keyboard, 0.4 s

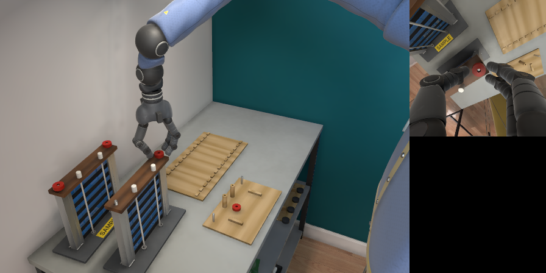R -162 624 954, 0 100 0, 88 0 47, 35, tips 0 -29 177, 15 28 178, -15 28 178. Base. Camera 907, -1 52 86, 100 2 0

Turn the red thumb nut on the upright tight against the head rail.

> d2 f1 s1 q44
